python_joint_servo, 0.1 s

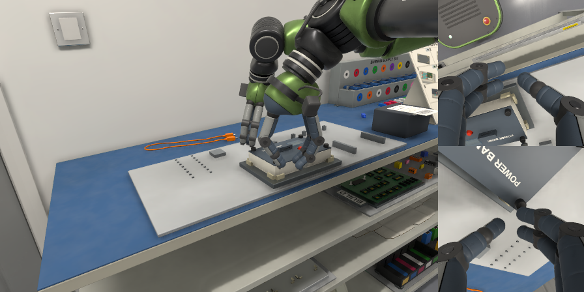R joints -53 22 71 -25 -84 -82, 430 223 78, -8 33 -94, -75 60 28, 12, tips 0 -15 146, 12 15 147, -12 14 146. L joints -11 -41 133 -39 -82 -103, 234 263 104, 0 0 -100, 44 90 0, 14, tips 0 16 145, 12 -15 147, -12 -15 146. Torso joints 740. Base. Camera -104 566 308, 84 -41 -36, -46 -89 -7
right.servo_j([-0.919, 0.378, 1.246, -0.430, -1.463, -1.438])
right.gripper.move(0.012)
right.move_thumb(0.000, -0.015, 0.146)
right.move_index(0.012, 0.015, 0.147)
right.move_middle(-0.012, 0.014, 0.146)
left.servo_j([-0.190, -0.720, 2.320, -0.683, -1.425, -1.794])
left.gripper.move(0.014)
left.move_thumb(0.000, 0.016, 0.145)
left.move_index(0.012, -0.015, 0.147)
left.move_middle(-0.012, -0.015, 0.146)
torso.move(0.740)
base.move(0.000, 0.000, 0.000)

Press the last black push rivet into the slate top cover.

right.servo_j([-0.918, 0.378, 1.214, -0.432, -1.435, -1.425])
right.gripper.move(0.013)
right.move_index(0.012, 0.014, 0.147)
left.servo_j([-0.187, -0.718, 2.319, -0.682, -1.424, -1.797])
left.move_thumb(0.000, 0.016, 0.146)
left.move_middle(-0.012, -0.016, 0.147)
